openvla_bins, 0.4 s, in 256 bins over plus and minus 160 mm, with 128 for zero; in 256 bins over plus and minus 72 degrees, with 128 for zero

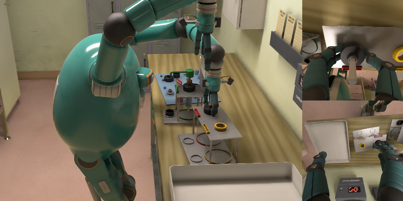R 169 -137 1255, 0 90 43, -4 -43 90, 126, tips 0 -75 146, 12 74 147, -12 74 147. L 241 35 1572, 0 91 42, 13 42 -90, 45, tips 0 32 145, 12 -29 146, -12 -31 146. Base. Camera 868, 0 -90 -43

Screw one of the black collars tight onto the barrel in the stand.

128 128 128 128 128 128 255 128 128 128 128 128 128 128 128 128 128 128 128 129 199 161 61 128 128 128 128 128 128 128 128 128 128 128 128
